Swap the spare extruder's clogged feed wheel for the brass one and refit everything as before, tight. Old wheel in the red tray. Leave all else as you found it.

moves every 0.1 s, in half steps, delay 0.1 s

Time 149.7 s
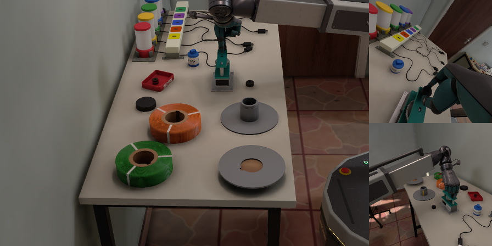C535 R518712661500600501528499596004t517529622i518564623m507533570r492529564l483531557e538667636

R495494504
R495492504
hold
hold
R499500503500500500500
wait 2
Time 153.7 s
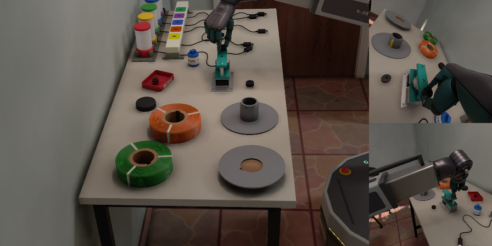C535 R516712661499600501433500426005t517528621i516563622m506534583r491531575l482531567e556667678

R498500501499596498500m500499496r500499496l501499496
R501500502500610500500t503523492m500499496r500499496l501499496
R501500502501614502500t506523491m500499496r500499496l501500496
R499500503501614502500m501499496r500499496l501500497
R498500501502614499500t507522492m501499496r500499496
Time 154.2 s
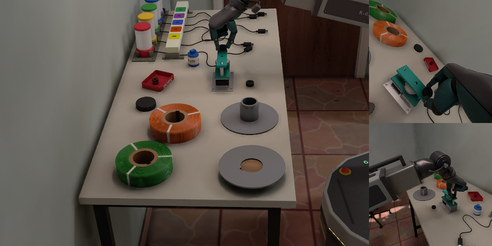C535 R516712661500600500400500498003t513529621i520562623m506532577r491529570l483530561e568667663

R500500500502614499500m500500496r500500496l500501498
R500500500502614499500t507523492r500500496
R500500500500616500500
R500500500499616498500t506517494i500480494m500500498
R500502500501614497500t502506498i500494498m501500500r500500501
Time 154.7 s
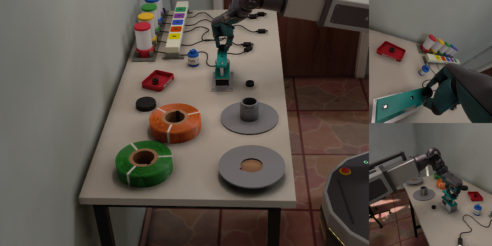C535 R517712661500600499446500584004t515529622i519562623m507532572r492529566l483531557e559667642

R498500501501610497500t499500500i501500500m500500501l500500501
R497500499501586497500t499500500
R498500501500552496500i500501500
R500500500499512496500t502500500
R498502501499474498500t502497499i499502500
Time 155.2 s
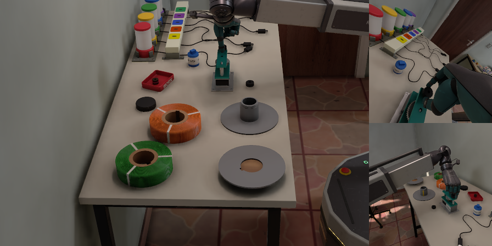C535 R517712661499600500524500597006t513527622i520565623m507532573r492529567l483531558e538666636

R498502501500434500500t502494500i498508501m500501505r500500503l500500502
R498500501500404500500t501493500i497510500m500502509r500502505l500500508
R500500500500388500500t500496501i497507500m500503509r500502506l500500506
R498500501500386500500m500503508r500502507l499501505
R498500501500386500500l500501505
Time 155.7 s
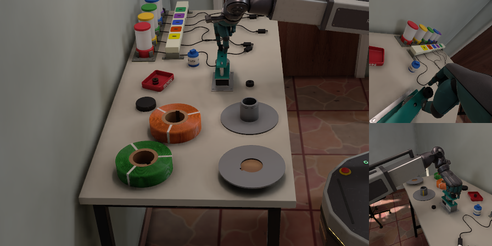C535 R516712661501600500464500593019t515520622i517574623m507534581r492530572l483531563e554667639

R498500501501386502500t501501500i499500500m499501504r500501504l500501506
R501500502499386503500l500501505
R501498502499386503500t500503500i499497500m500501501
R498498501498386501500t500506500i500493500
R498500501498386501500t500509500i500491499
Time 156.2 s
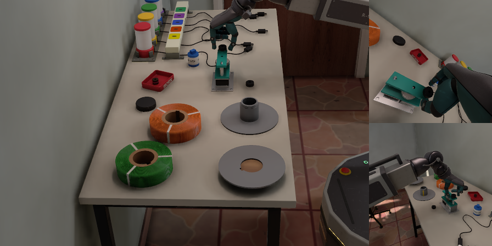C535 R517712661501600501402501518019t515521622i515574623m506536587r492532578l482532570e568668658

R498500501498386501500t500505500i500491499
R498498501498390501500t500504500
R497498503498414501500t499504499i500498500
R497500503497446499500t500514495i501490498m500499497r500499496l501500498
R498500501497488499500t501523491i503481495m500498496l501499496
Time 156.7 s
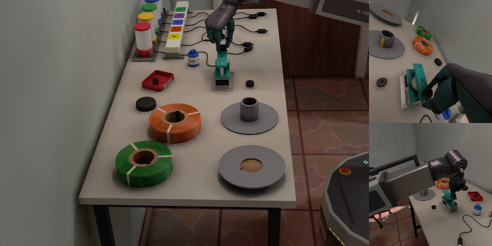C535 R516712661499600501428501431009t516527623i515566623m507537586r492532578l482532570e558667677

R498500501497526499500t501524490i504478493m500498496r500499496
R498500501498566501500t501525490i504478493m500498496r500499496l501499496
R498500501500596500500t501521492i503482495m500498496r500499496l502500496
R498500501500610500500t503524491i502480494m500499496r500499496l502500496
R499500503500614500500t505524490i501479493m500499496r500499496l501500496
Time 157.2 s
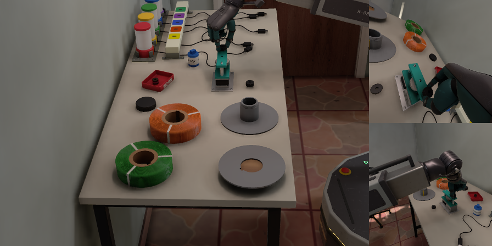C535 R516712661500600500409500458005t513529622i517564622m507534580r492530573l483531564e564667671

R499500503500614500500i502478493m500499496r500499496l500499496
R497500503500614500500t506524491m500499496r500499496
R499500503502614499500m500499496r500499496l500500497
R499500503502614499500t506524491m500499496r500500496
R499500503502614499500
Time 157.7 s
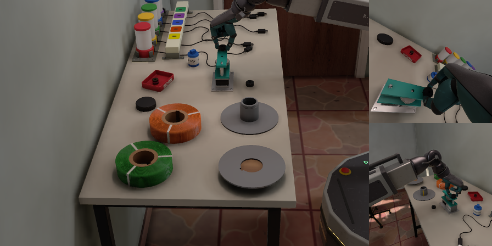C535 R517712661500600499417501556004t514529622i517564622m507532574r492528567l483530558e566668649

R499500503501614497500m500500497r500500497
R501500502501614497500
R501500502501610497500t504518494i501484496
R501500502499586498500t501506498i500494499m500500501r500501500
R500500500499556496500t499500500i501500500r500500501
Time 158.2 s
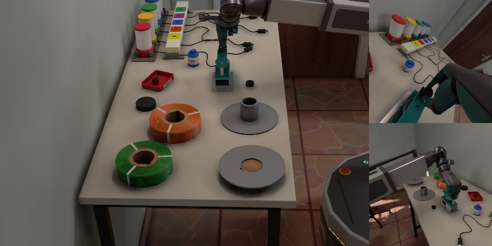C535 R517712661499600500503500600004t514529622i516564623m507532570r492528565l483531557e545667636

R501500502499528496500t500499500i501500500
Ri500501500
R500500500t501500500i500501500
Rt501498500i500503500
Rt501492499i500509500m500501503r500500503l500500503
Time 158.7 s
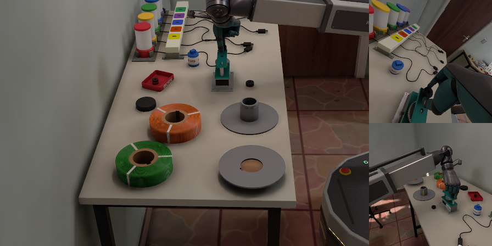C535 R517712661500600500529500596007t514527622i517566623m507532571r493528566l483531557e537666636

R499500503500494500500t501493500i499509500m500500507r499501505l500500505
R499500503500478500500t501496500i499506500m500502510r499501505l499501509
R498500501500454500500i499501500m500503509l499501508
R498500501500422500500m500501504r500501503l500500503
R498500501500398500500t500501500m500501503r500501503l500501502
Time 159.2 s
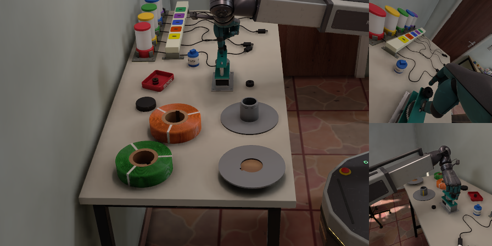C535 R517712661500600500513500599019t515520622i516575623m507534581r492529572l482531565e541667636

R501500502500388500500m500501503r500501503l500501502
R498500501501386502500r500501503
R498500501499388503500m499501502r499501503l500501502
R498500501499386503500m499501502l500500504
R499500503499386503500l500500503
